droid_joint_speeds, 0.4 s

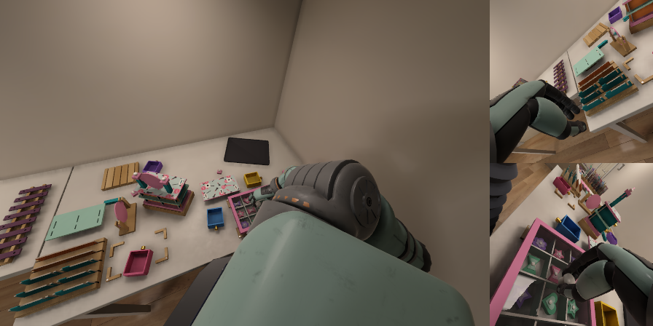R joints -48 22 26 132 90 -74 -33, 152 -374 52, 4 0 -100, 87 50 4, 11, tips 13 27 105, 18 50 105, 4 51 105. L joints 20 15 9 128 80 -136 44, 422 239 195, 0 0 -100, -93 38 0, 14, tips 13 -26 105, 17 -52 106, 3 -52 106. Torso joints 310. Base. Head -59 46. Camera 63 -69 637, 31 -59 -75, -85 -52 5

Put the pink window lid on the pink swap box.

[0.02, -0.05, -0.04, -0.06, -0.05, 0.03, -0.08, 1.00, 0.000, 0.000, 0.000, 0.000, 0.000, 0.000, 0.000, 0.000, 0.000, 0.00, 0.00, 0.00, 0.00, 0.00, 0.00, 0.00, 0.83, 0.000, 0.000, 0.000, 0.000, 0.000, 0.000, 0.000, 0.000, 0.000, 0.000, 0.000, 0.000, 0.000, 0.00, 0.00]
